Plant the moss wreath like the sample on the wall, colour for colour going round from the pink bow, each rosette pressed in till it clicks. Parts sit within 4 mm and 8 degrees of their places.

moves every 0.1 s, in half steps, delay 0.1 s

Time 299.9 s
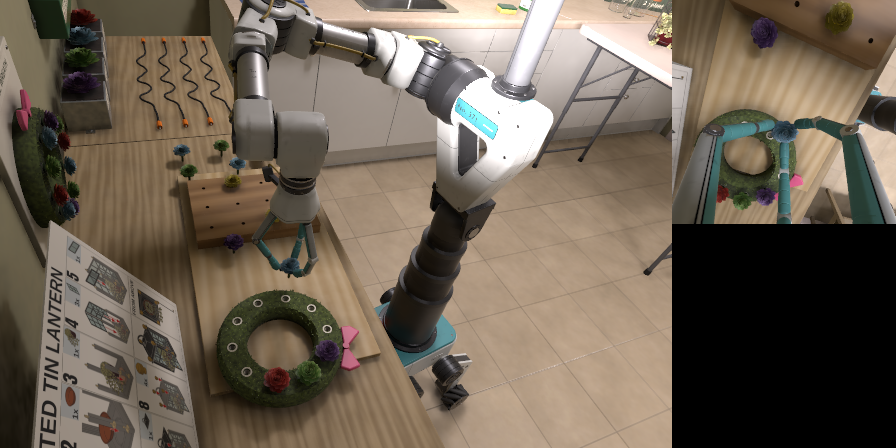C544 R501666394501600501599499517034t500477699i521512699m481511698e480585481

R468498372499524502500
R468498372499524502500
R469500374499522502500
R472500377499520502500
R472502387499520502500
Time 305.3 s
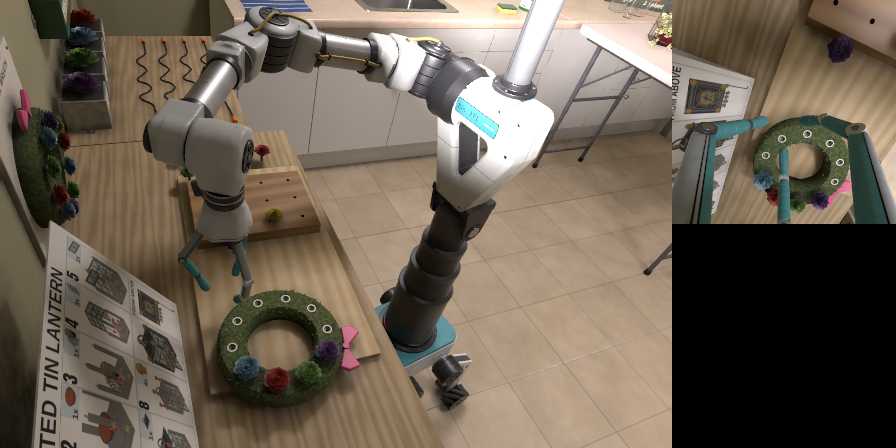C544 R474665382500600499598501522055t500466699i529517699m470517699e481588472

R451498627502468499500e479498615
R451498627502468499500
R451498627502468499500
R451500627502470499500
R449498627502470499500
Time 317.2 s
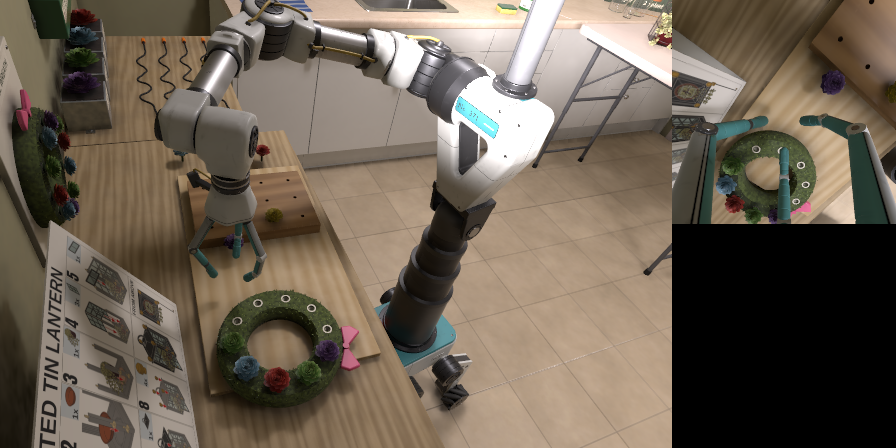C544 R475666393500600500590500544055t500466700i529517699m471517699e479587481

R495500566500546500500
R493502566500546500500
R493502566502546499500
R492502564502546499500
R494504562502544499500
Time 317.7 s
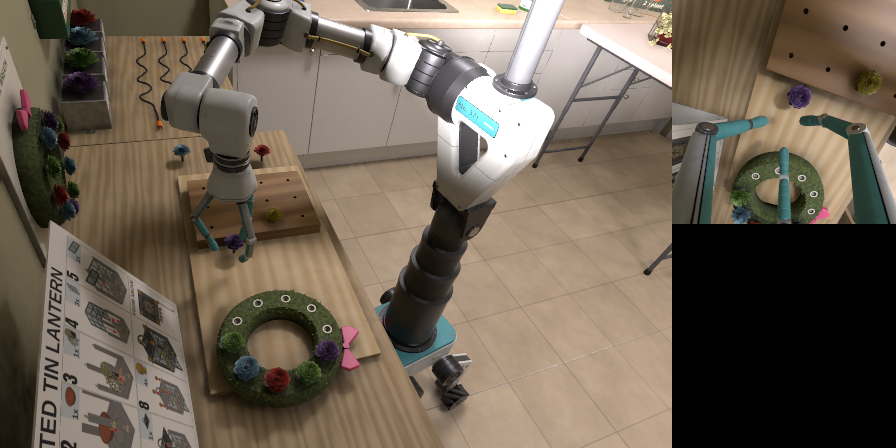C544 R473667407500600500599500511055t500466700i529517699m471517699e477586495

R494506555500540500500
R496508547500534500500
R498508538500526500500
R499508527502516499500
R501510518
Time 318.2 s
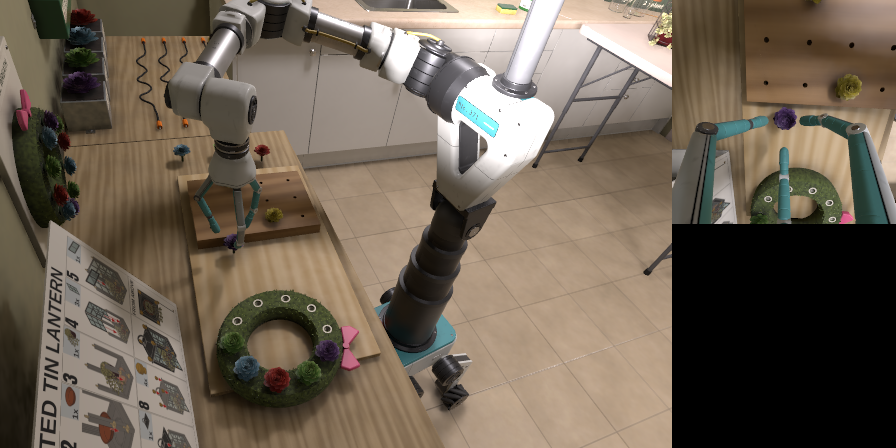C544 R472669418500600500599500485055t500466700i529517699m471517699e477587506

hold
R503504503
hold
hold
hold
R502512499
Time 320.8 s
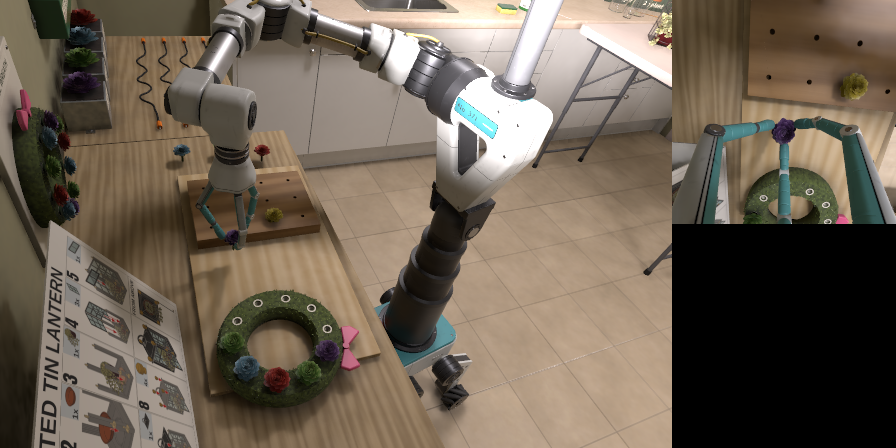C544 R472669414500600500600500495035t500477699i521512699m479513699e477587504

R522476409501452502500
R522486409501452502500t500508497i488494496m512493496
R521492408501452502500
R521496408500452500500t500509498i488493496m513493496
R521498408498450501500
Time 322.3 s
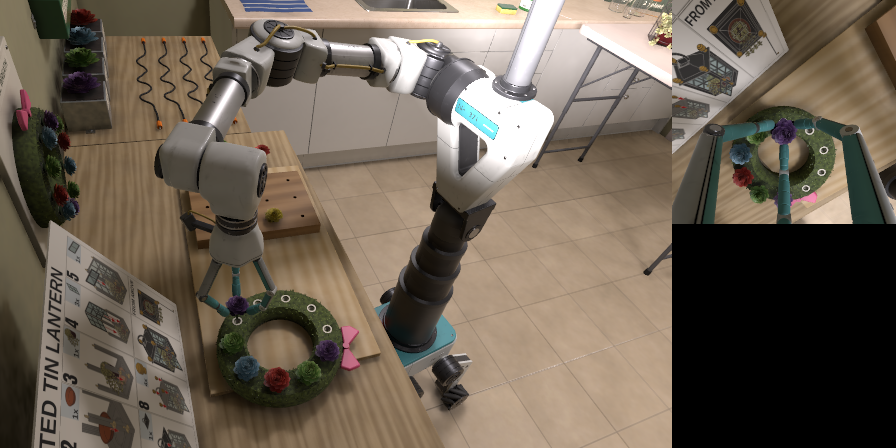C544 R481667371500600500575500566035t500477699i521512699m478513699e485590461

hold
hold
R504504501
R502510501i484490495m518491494
R502518501
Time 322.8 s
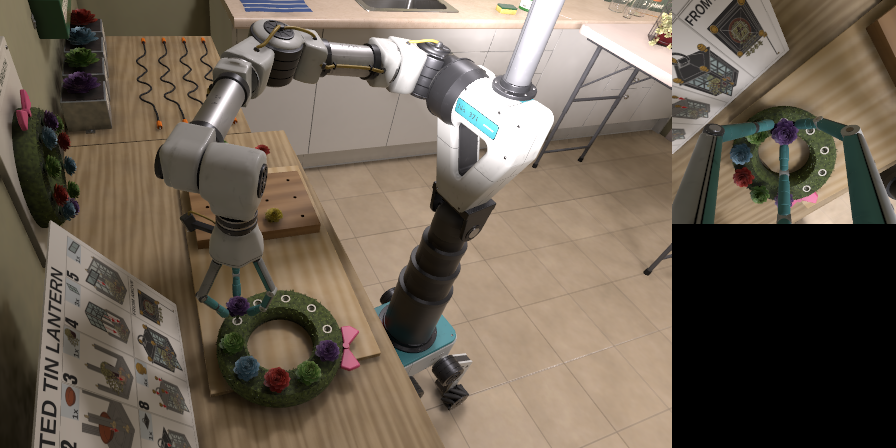C544 R481668371500600500575501566037t500477699i522513699m478513699e485591461

R502522499
R504528499
R504530499
R504528499
R502524499
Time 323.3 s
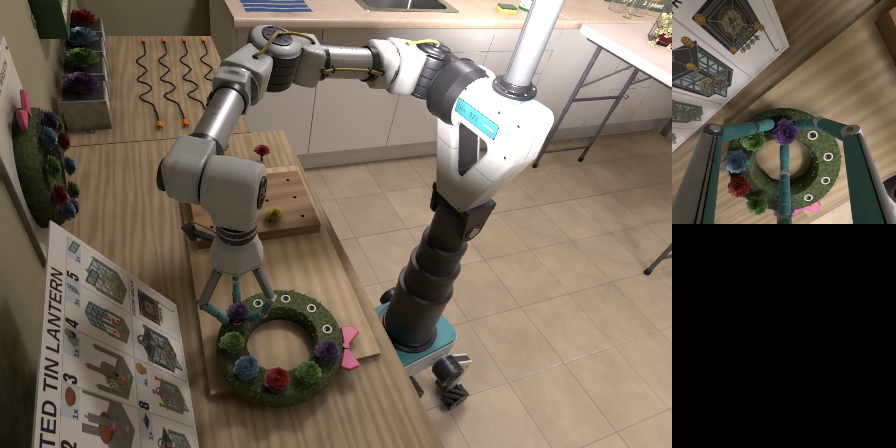C544 R481674371500600500575501566037t500476699i522513699m478513699e485593461

R502518499
R502516501
R502514501502500499500
hold
hold
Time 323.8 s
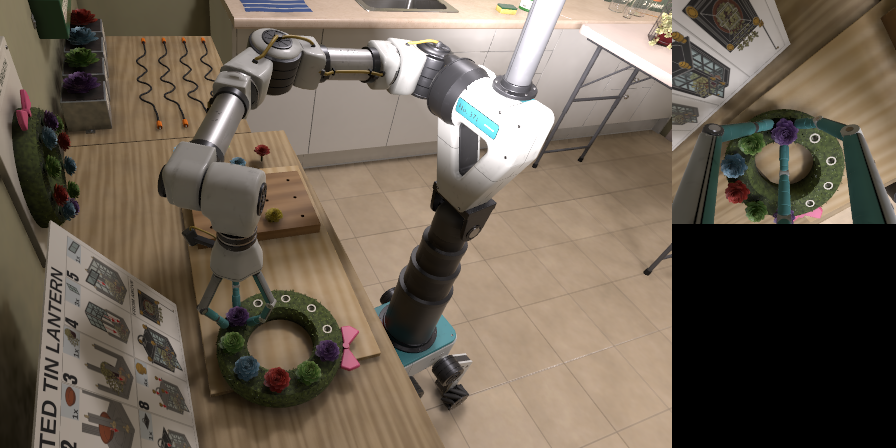C544 R481676371500600500575501566037t500476699i522513699m478513698e485595460

R502512501
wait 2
R502504501t500506499i492495498m509495498
R502494501t500499500i500500501m500500501
R503482503i501501500m499501500
R501468512t500499500i501501500m499501500
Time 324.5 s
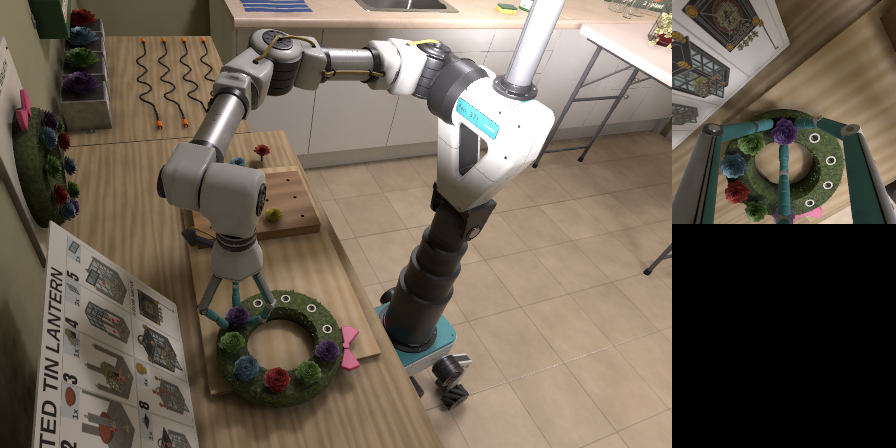C544 R481675371500600500575500566039t500474699i522513699m477513699e485595460

R498448538500502500500t500499499i502501499m499501499e488468540
R493436568500506500500t500499500i503502500m498501500e479458570
R487446601500508500500t500494500i505503500m495503500
R484464620500508500500t500494501i505503501
R483482633500508500500
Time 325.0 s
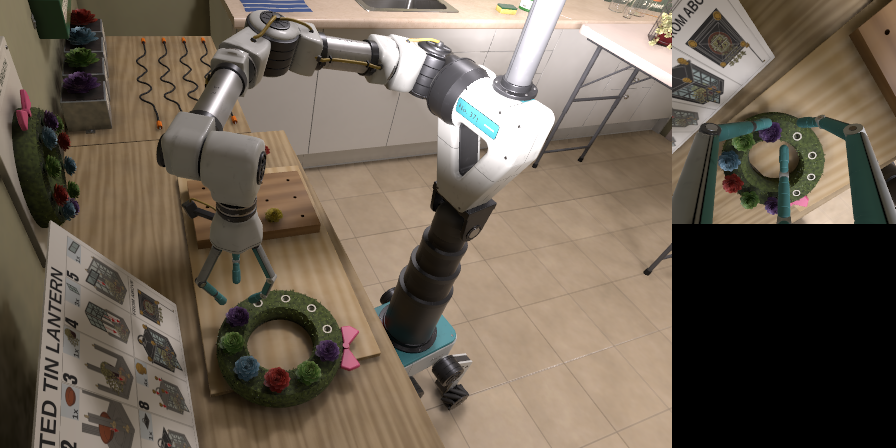C544 R479666381500600500577500564047t500471699i526515699m474515699e482588470

R482490635500510500500t500498500m498501500
R484496637501510498500t500499500
R484498637501510498500
R482498637502510499500m500500501
R482496637502510499500
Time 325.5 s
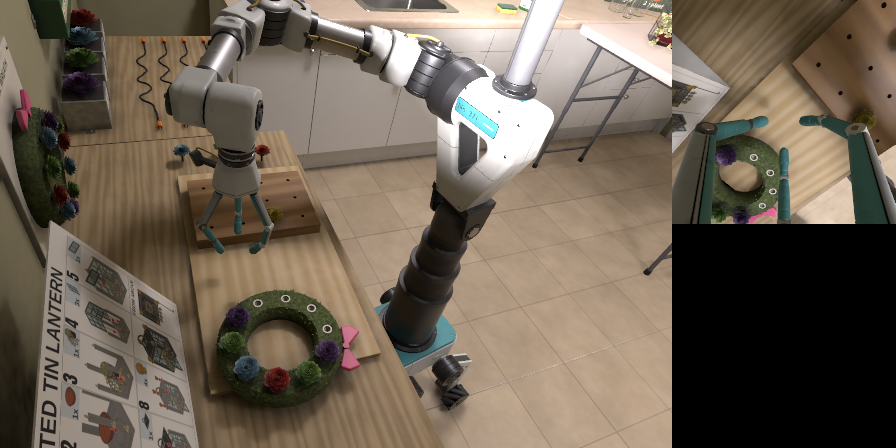C544 R475664409500600499581501559055t500466699i529517699m470517699e477587499

R482496637502510499500e516502632
R484498635502510499500
R484498635502510499500
R484498635502508499500
R482498635502508499500
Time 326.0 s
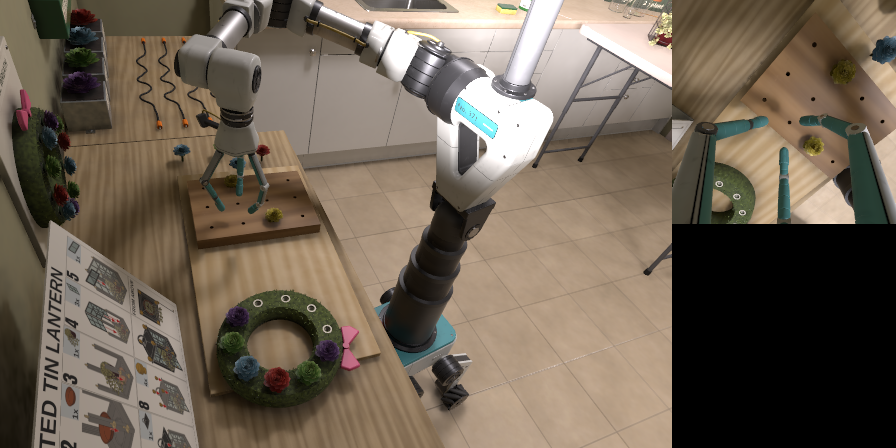C544 R471664438500600499585501553055t500466699i529517699m471517700e480588527

R482500637502508499500
R482502637502510499500
R484504635502510499500e563528612
R484508626502510499500e564526603
R487512615502508499500
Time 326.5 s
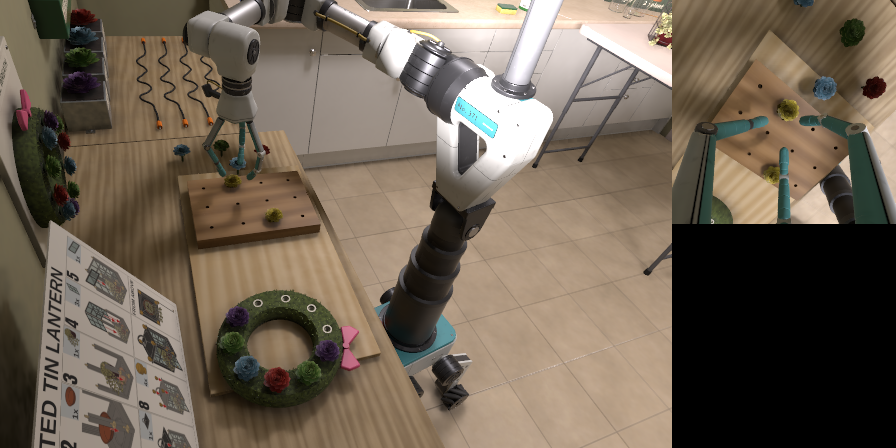C544 R466665468500600500588500547055t500466699i529517699m471517700e491594553

R488516596502506499500
R491518577502506499500
R494520549
R499518527
hold
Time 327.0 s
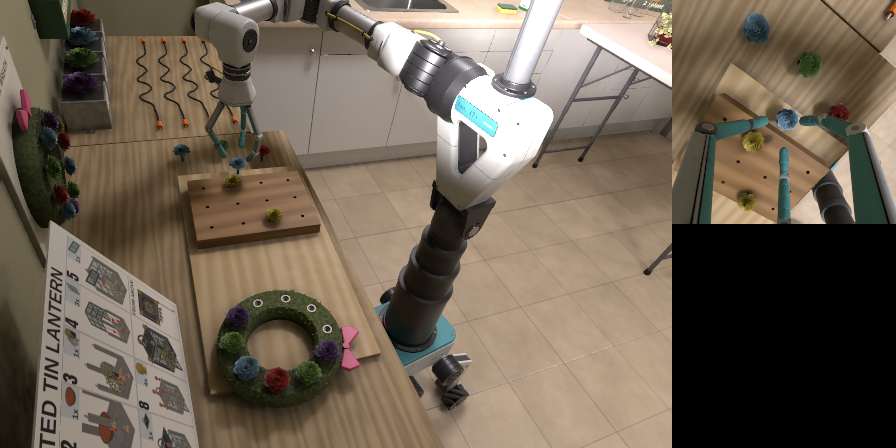C544 R463669488501600500591499542055t500466699i529517699m471517700e501599568

hold
hold
hold
R502514499
R502530499
R502538499
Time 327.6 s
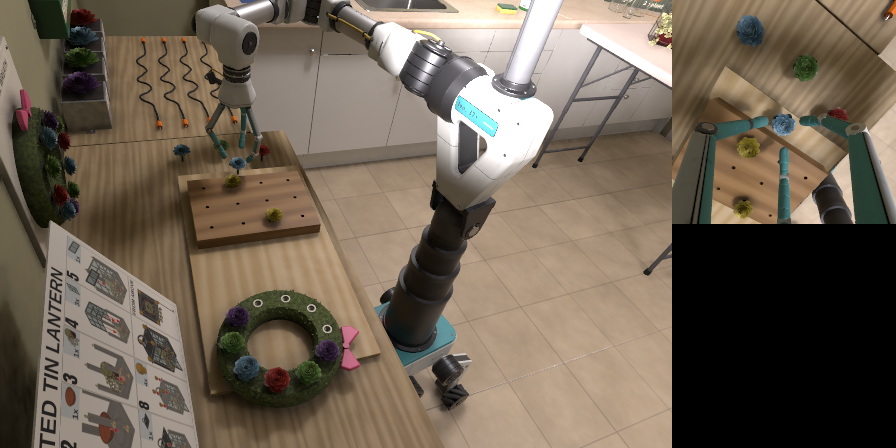C544 R463671489501600500591499542055t500466699i529517699m471517700e502599568

R502536499499500502500t500503500i498499500m503498500
R504524499t500508500i493496500m508495500
R504514499t500512500i490494500m511494500
Rt500512500i490494500m511494500
Rt500501500i499499500m502499499
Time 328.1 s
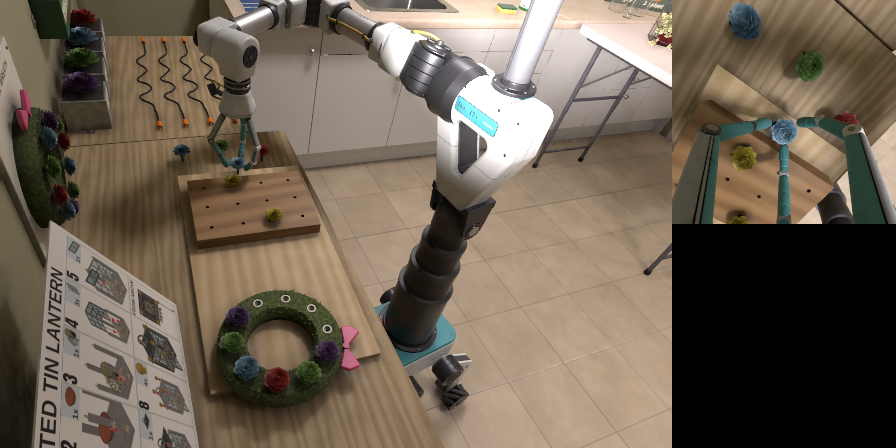C544 R463678489500600500591500542040t500474699i523513700m477513700e502601569

Rt500504498i492496497m508495497
Rt500509496i485492494m514491494
Rt500513496i482490494m517490494
Ri484491495m517490494
hold
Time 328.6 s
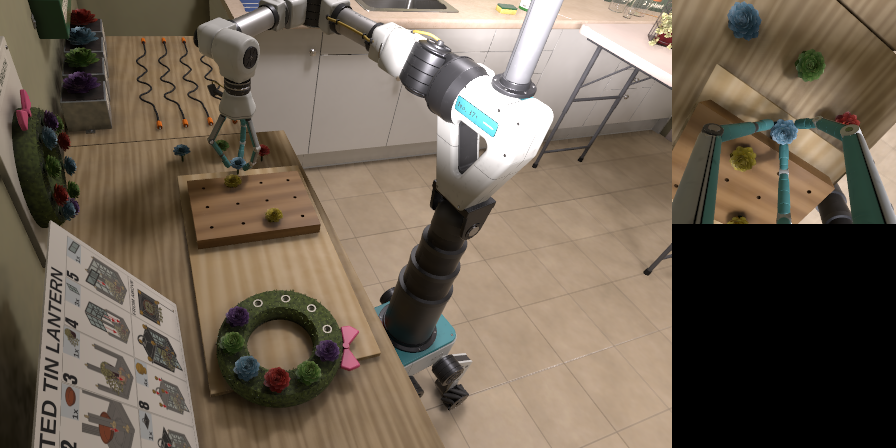C544 R463678489500600500591500542036t500475699i521513699m479512699e502601569

hold
R503484497i485490495m516491495
R504468493
R508442475500502500500
R512424453500506500500
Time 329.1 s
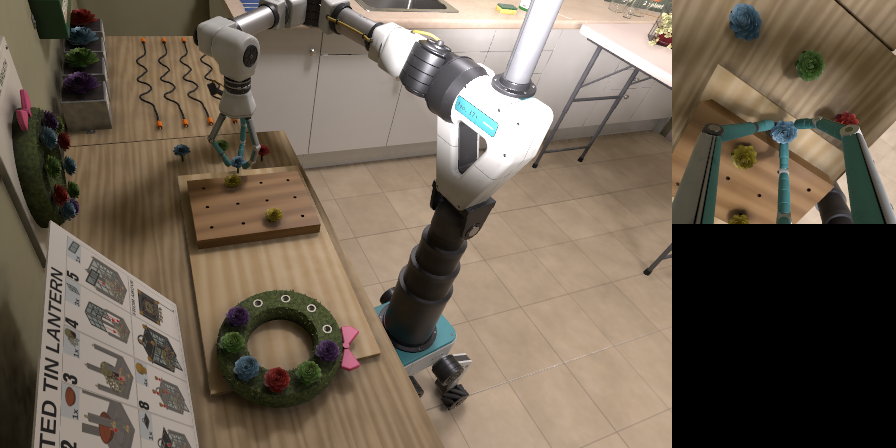C544 R463676489500600500591500542034t500476699i521512699m481511699e502601569

R519420423500508500500i484490495m513492496e462464450
R527430400500510500500e451454430
R531448382502512499500e443454418
R533464373500512500500
R534476369500512500500
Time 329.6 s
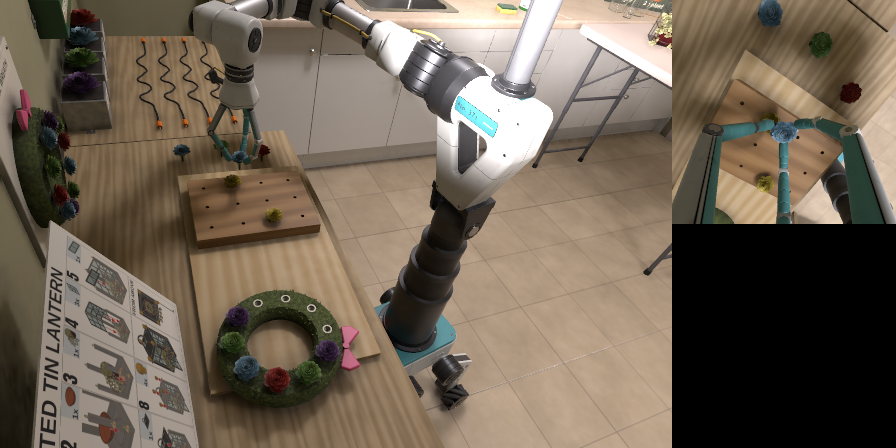C544 R467662473500600500593500537033t500476699i521512699m481510699e494593557

R536486369500512500500
R536492370500512500500
R536496369500512500500i486489495m513494496e460476387
R536498369498512501500
R536498369498512501500
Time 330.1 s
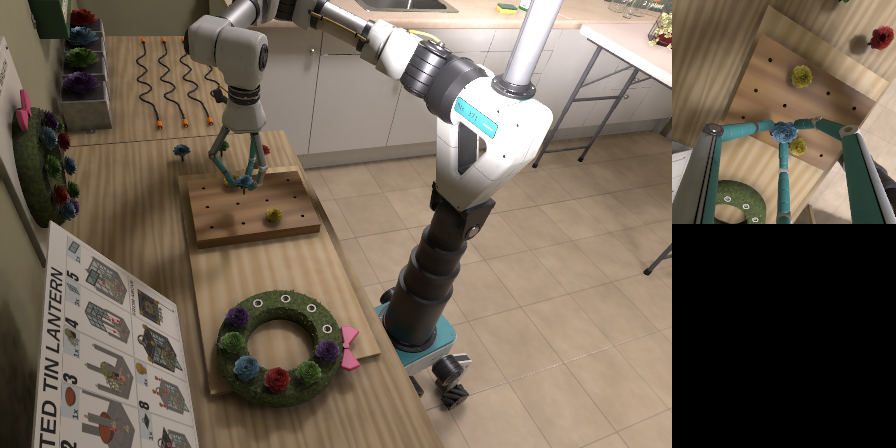C544 R473660446500600501596500529033t500476699i520512699m481510699e482587533

R536498369498510501500t500507498i491493497m507496498
R536498369498510501500
R536500369498510501500m507495498
R536500369498512501500t500508498e500492374
R534504369498512501500e507492376
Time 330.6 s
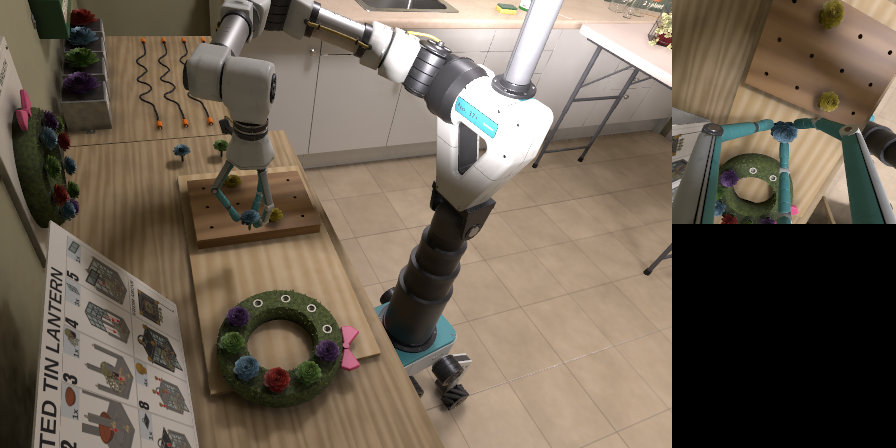C544 R480660418500600501598500521034t500476699i521511699m482511699e478584506

R534506371500512500500e512498375
R532512380500510500500
R530518393499510502500
R525526413499508502500
R519528433499506502500
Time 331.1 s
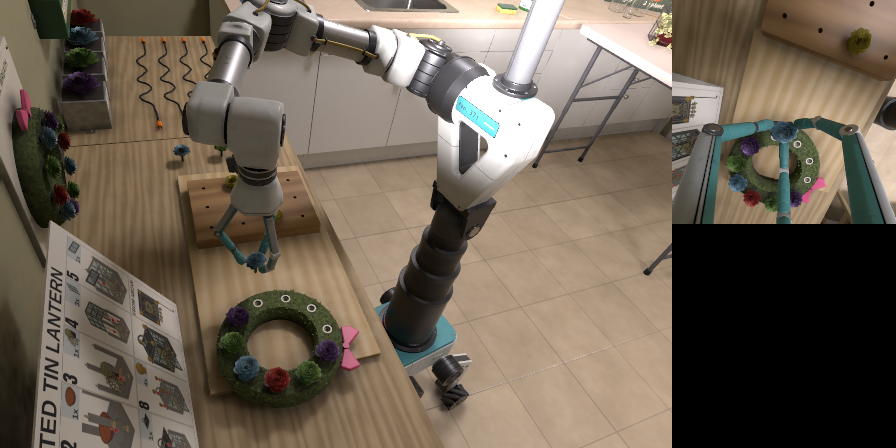C544 R487662391501600501599499513034t500476699i521512699m481511699e480583479

R512526460498504501500
R506520478
R504512493i491492496
hold
hold
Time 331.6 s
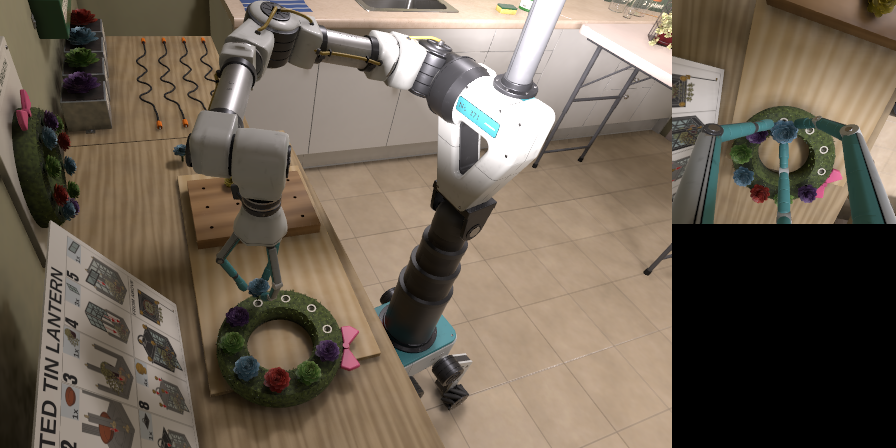C544 R489667382500600500600500510035t500476699i522512699m481511699e482586470

hold
R502504499
R502512499
R502520499i488492497m509493497
R504524499
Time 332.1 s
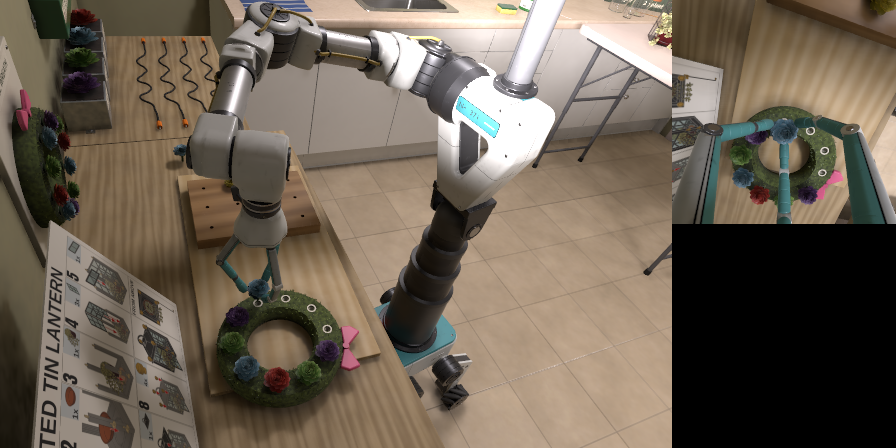C544 R489668382500600500600500510036t500475699i523511699m480512699e482587470

R504526499t500510497m510492496
R504528501i487492496m511491496
R502526501m512491496
R502524501t500511497i486491495m513490495
R502520499t500512497i485489495m516490495
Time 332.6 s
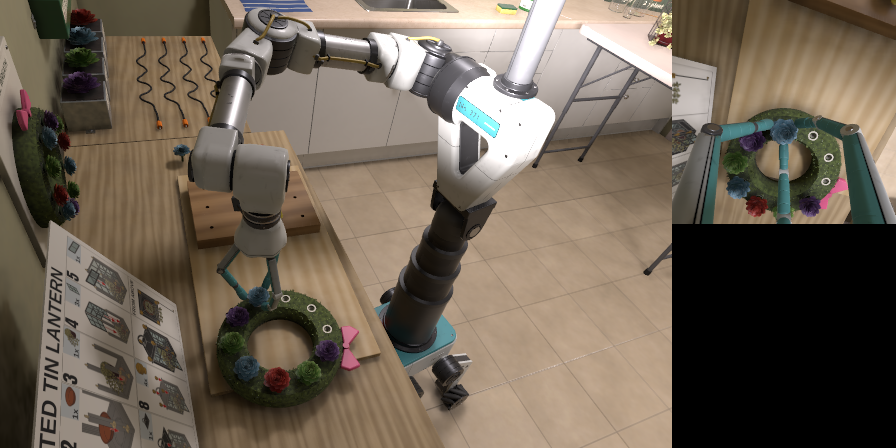C544 R489674382500600500600500510037t500475698i522512699m479512699e482590470

R502516499i485489495
Rm516490495
Ri485490495
hold
hold
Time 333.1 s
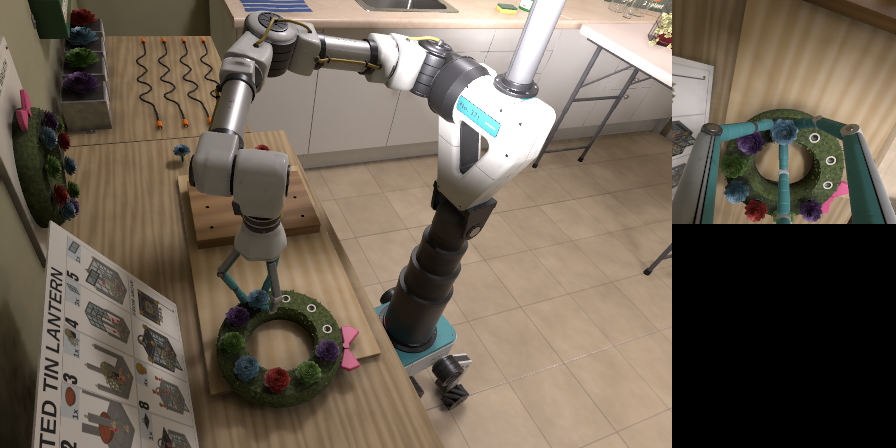C544 R489676382500600500600500510036t500475698i522512698m479511699e481591470

R501504502t500506499i492495498m508495498
R501496502t500499500i500500501m500500501
R501482502i501500500m499500500
R502466508t500498500i502500500m499501500
R499440529t500498500i502501499m499500499
R498426556500502500500t500497500i503502500m499500499
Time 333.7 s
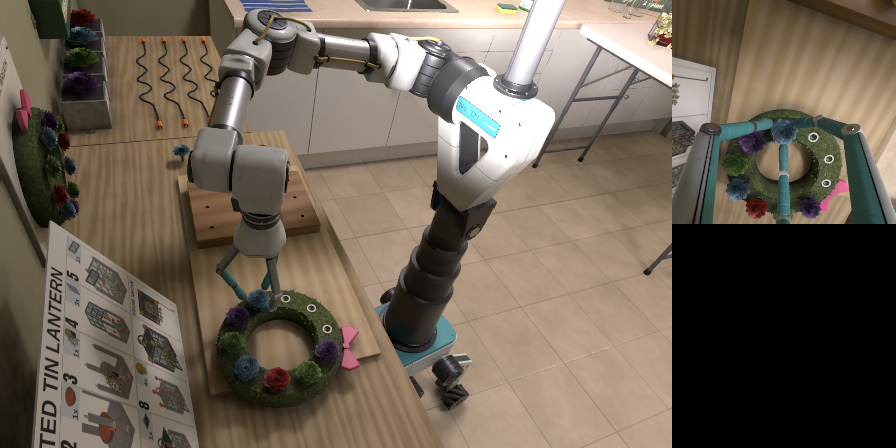C544 R489673383500600500600500510041t500473698i523512699m476513700e482590470

R495440590t500494501i505504501m494504500
R491464616500504500500i505503501
R490486633e483486631
R489492639t500498500i502501500
R489496639502502499500i501501500
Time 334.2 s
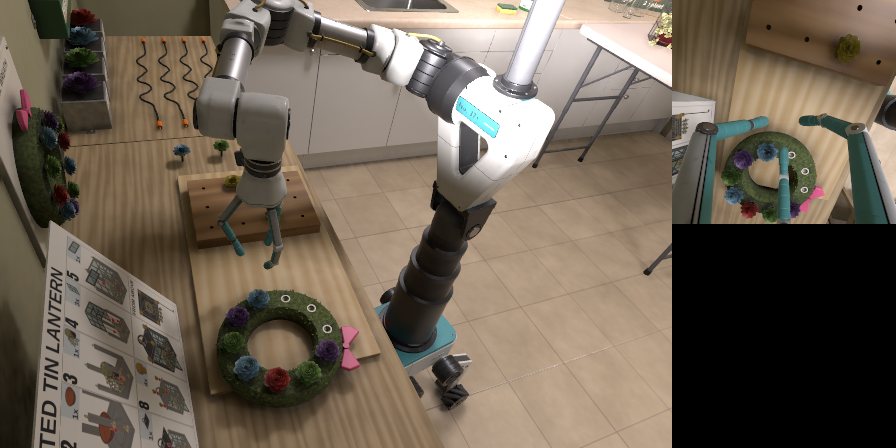C544 R486664404500600499600501508054t500467699i529516699m471517699e478584490

R489496637502502499500
R489498639502504499500
R491498639
R489498639502504499500
R489498639e538522643
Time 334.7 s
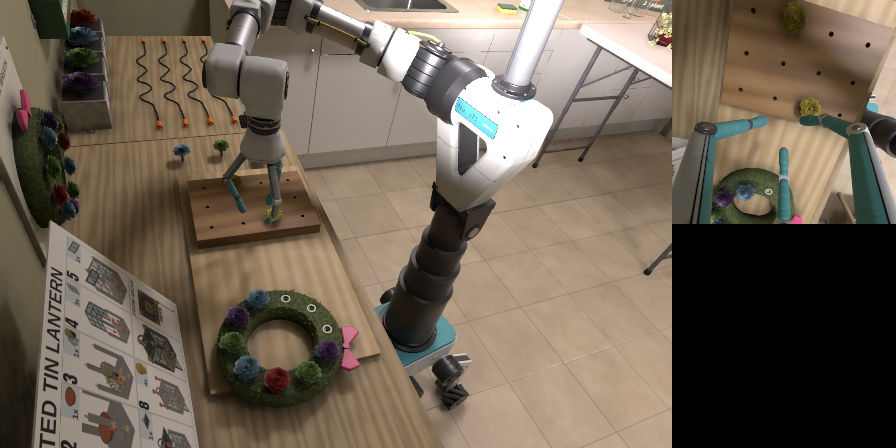C544 R483664434500600499600500506056t500466699i530517699m470517699e479585520

R489498639e548524641
R491498639502502499500e557526636
R491498637502504499500e565534636
R489498637e574538629
R489500637
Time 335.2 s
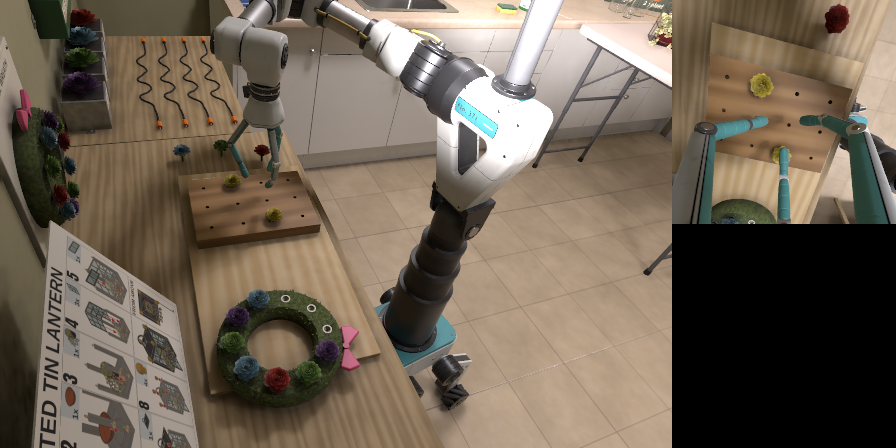C544 R480664464500600499600500504056t500466699i530517699m470517699e489590549

R489502639502502499500
R489506637502504499500
R489510637
R491516629
R491522616502502499500
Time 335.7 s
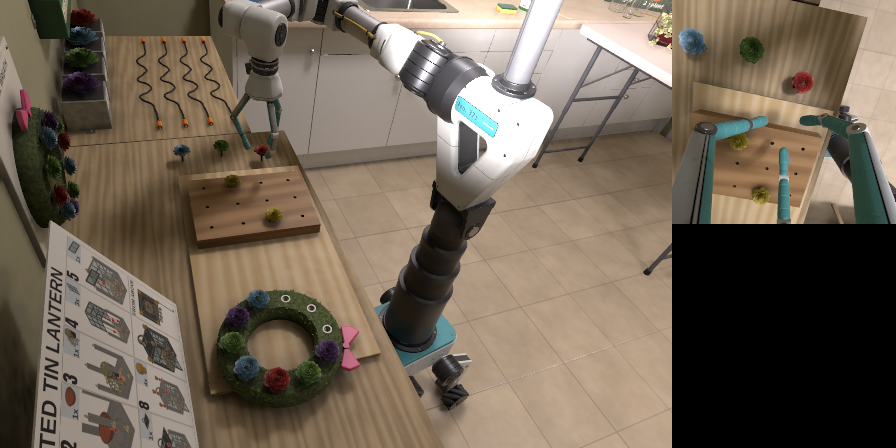C544 R477665493500600499600500501056t500466699i530517699m470517699e508600574

R494530593
R496536569
R499534542502502501500
R501528520
hold
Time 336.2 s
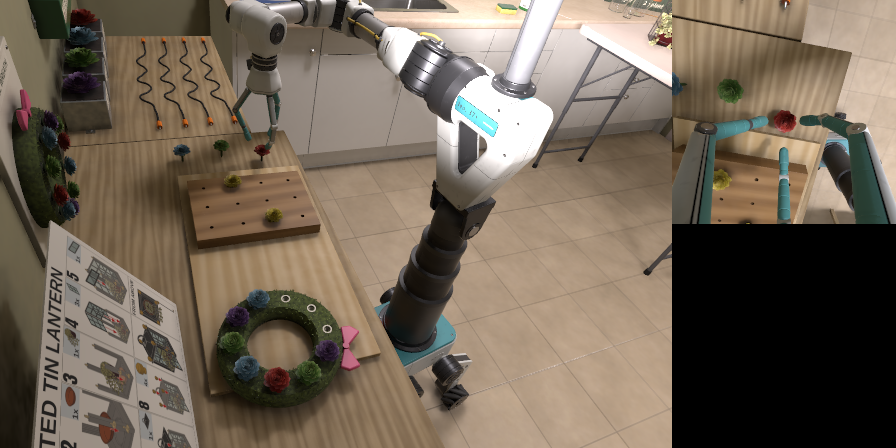C544 R476672510500600500600500500056t500466699i530517699m470517699e522608585

R502506501
hold
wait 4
R501498498
hold
R501496498
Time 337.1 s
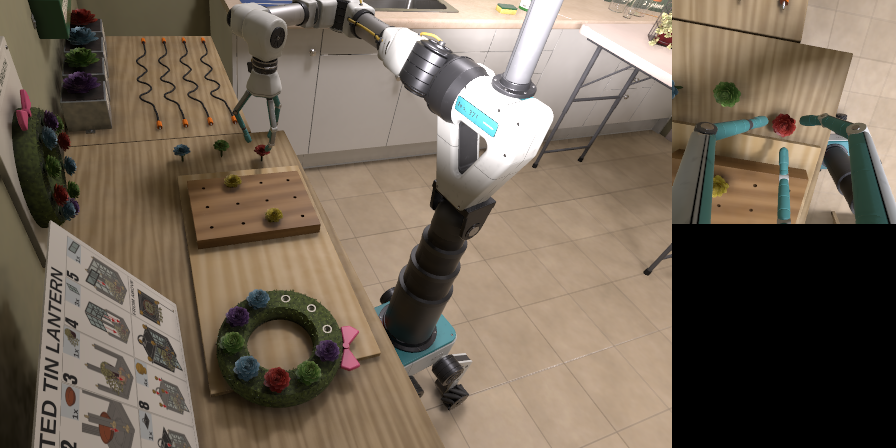C544 R476674511500600500600500500056t500466699i530517699m470517699e523608585

hold
hold
R503512497
R503528497
R503538497
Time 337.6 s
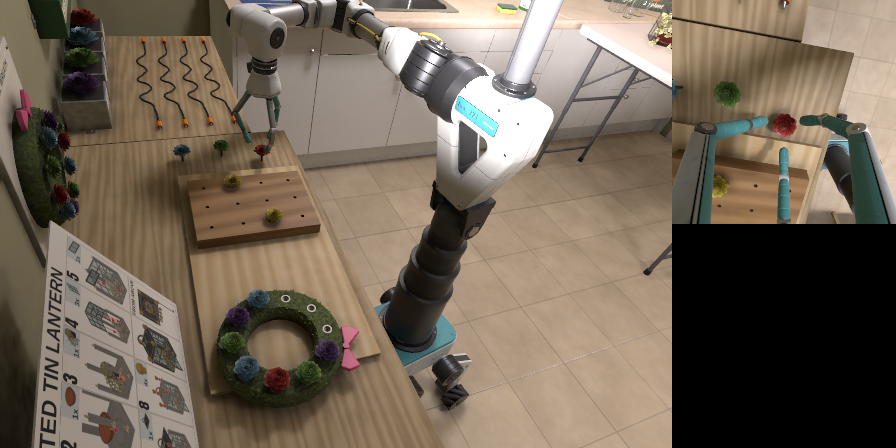C544 R476675510500600500600500500056t500466699i530517699m470517699e523608585

R502536499498500501500t500502500i498499500m502499500
R502524499t500508500i493496500m507496500
R502512499t500512500i490494500m510494500
R504504499t500512500i490495500m510494500
Rt500506500i499500500m501500500
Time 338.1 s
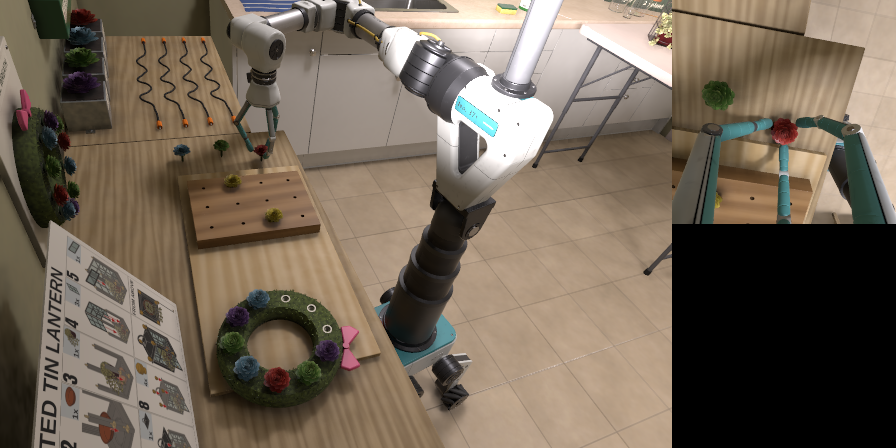C544 R476681510500600500600500500040t500474700i524513700m477513700e524608585

Rt500503499i493496498m507496498
Rt500508497i486492495m514492495
Rt500512496i481489494m519489494
Rt500512496i482490494m518491494
hold
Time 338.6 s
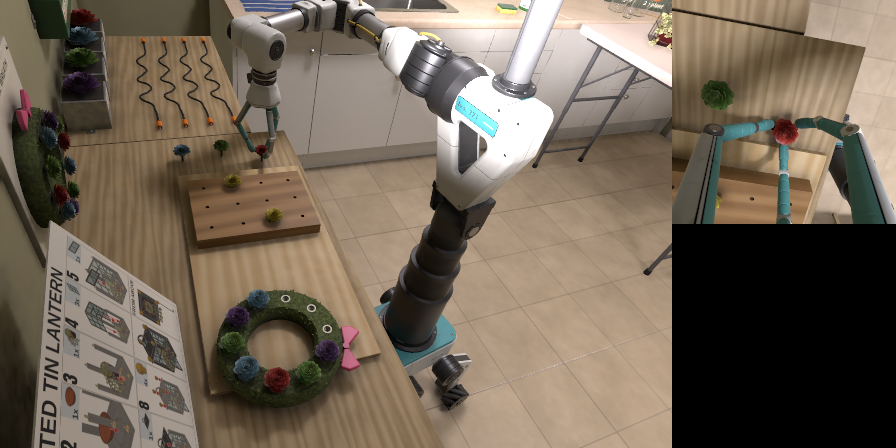C544 R476681510500600500600500500037t500476699i522513699m478512699e524608585

hold
R501484498m516491495
R504466493
R506436476500504500500
R512418453500508500500
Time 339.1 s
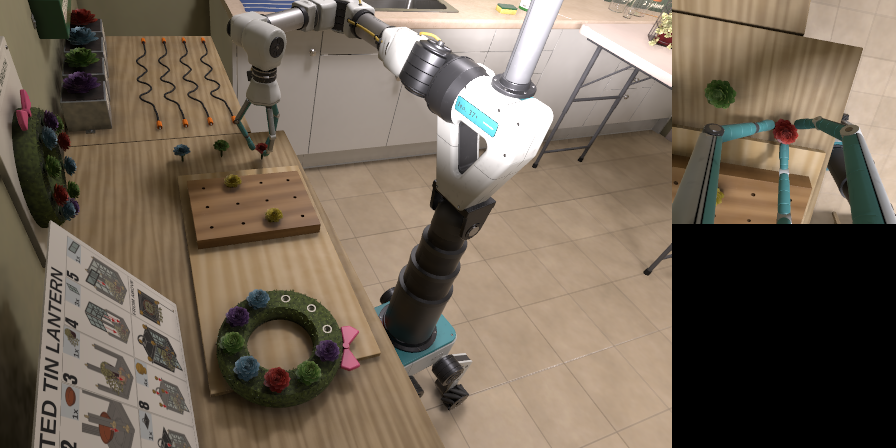C544 R476678510500600500600500500034t500477698i521512699m480512699e524608585

R518414421500512500500
R524426396502514499500t500508498i488492496m512494496
R528444379502516499500t500506498i491494497m509495497
R529462368500516500500
R531476366500516500500
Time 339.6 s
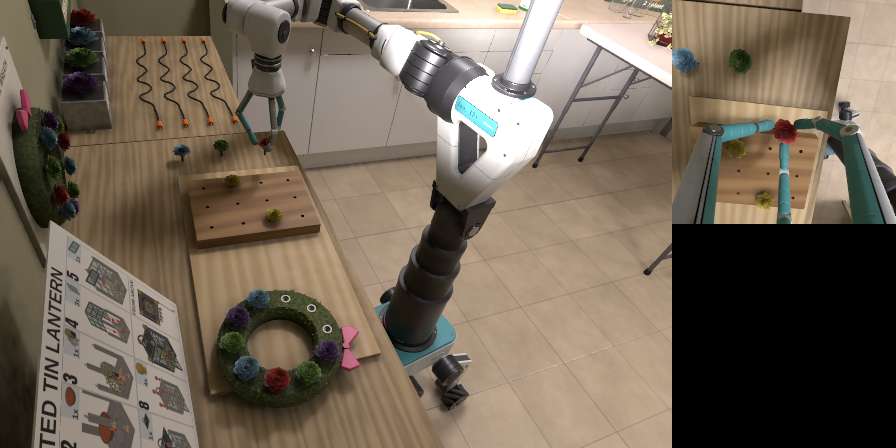C544 R480663491500600500600500490034t500477698i520512699m480512699e510602576

R532486363500516500500t500506499i491494497
R532492363500516500500e424436394
R532496361498516501500e432432385
R532496363498518501500e440440383
R533496365498518501500t500508498i490494497e446456376
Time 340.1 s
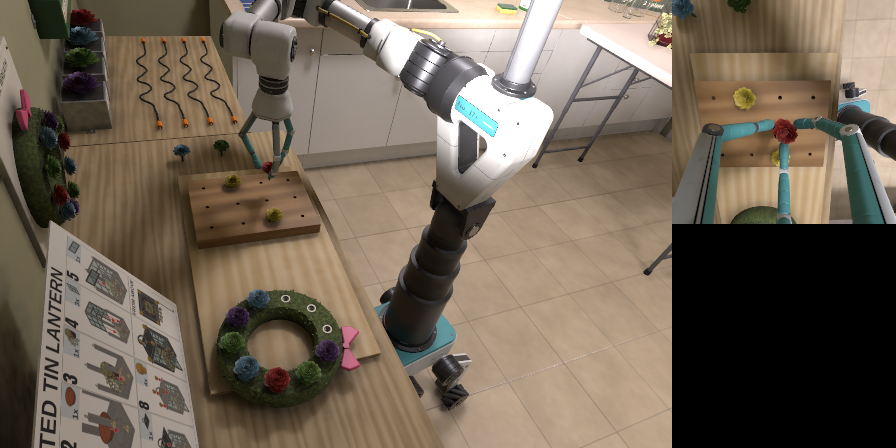C544 R486661462500600501598500479034t500476698i521511699m480511698e491590553

R532498363498516501500
R532498363498516501500
R532498363498516501500
R532498363500516500500
R532498363498516501500
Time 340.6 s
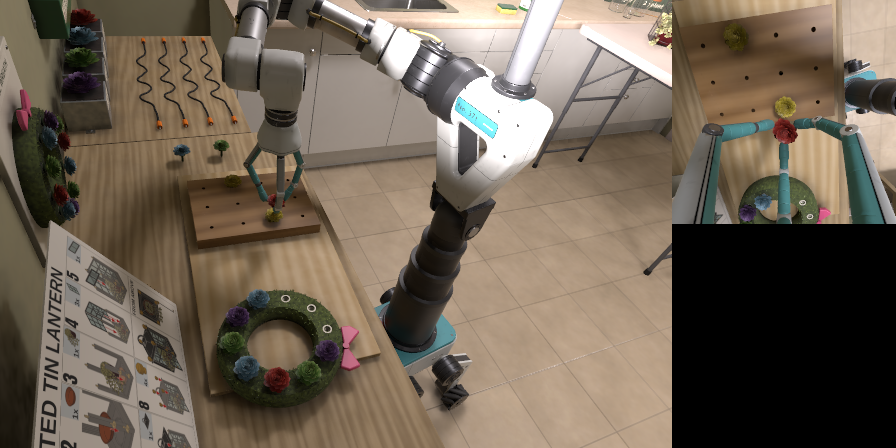C544 R492661434500600501594500467034t500476698i521511699m480511698e480582523

R532500363498516501500e493490363
R532502363498516501500e501490369
R531504366498516501500
R530508372498516501500i490493497m509494497
R527512383498514501500
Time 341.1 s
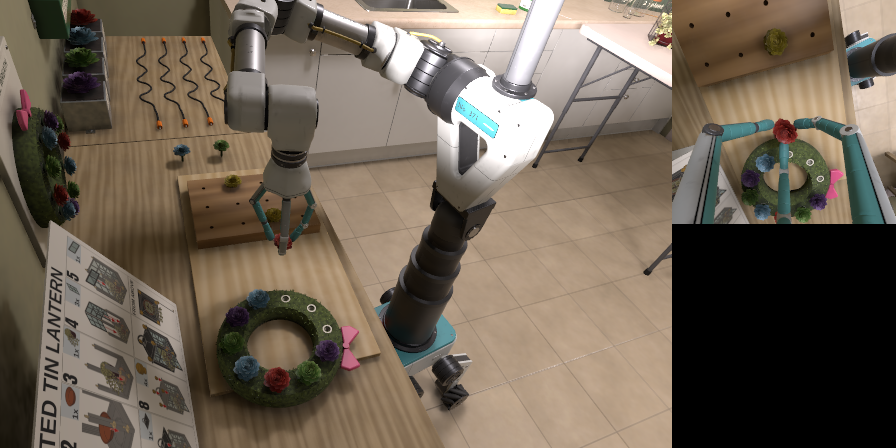C544 R498662405500600501590500456034t500476698i521511699m480511698e479579493

R524516403498512501500
R519518423498510501500t500507498i491494497m508495497
R513518449
R509518473
R505512488
